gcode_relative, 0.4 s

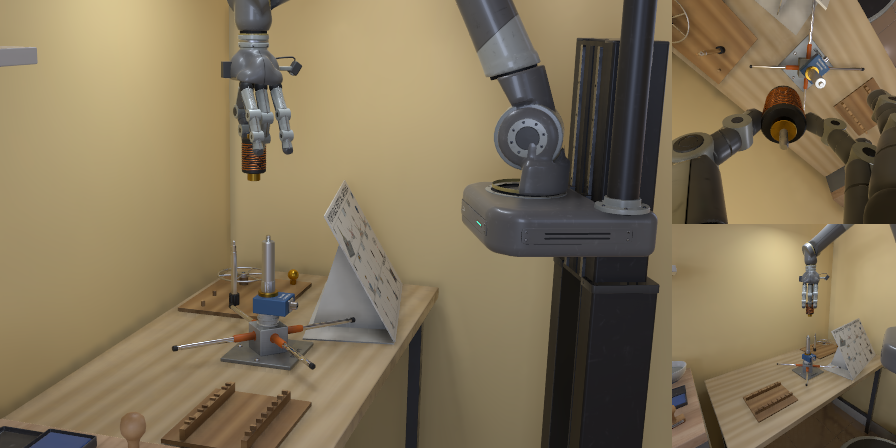R 559 -177 417, 0 1 -100, -38 92 1, 40, tips 0 -33 175, 30 94 176, 0 30 177, -30 96 176. Base. Camera 543 1617 656, -8 -97 -22, -100 8 2

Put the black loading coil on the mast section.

G91 G1 X-23.3 Y66.9 Z-51.8 A0.1 B-0.2 C9.1 S25.0
